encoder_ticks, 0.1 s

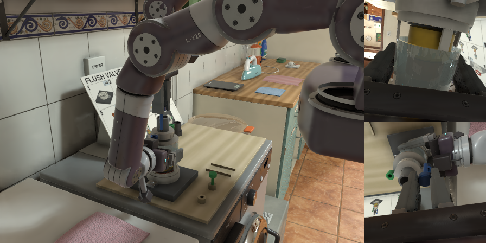R joints -28 39 21 76 0 45 28, 469 31 1101, -1 -1 -100, -1 100 -1, 20. L joints 1 86 15 66 -87 -74 13, 491 -16 956, 13 -96 -25, 99 13 0, 85. Torso joints 899. Base. Camera 85 666 1339, 43 -83 -35, -89 -46 2
1725,2488,2291,2913,2045,2558,2363,20,2062,3026,2219,2803,1057,1201,2199,85,899,0,0,2048

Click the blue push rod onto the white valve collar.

1734,2535,2271,2859,2037,2576,2367,0,2061,3030,2218,2799,1057,1203,2196,75,899,0,0,2048
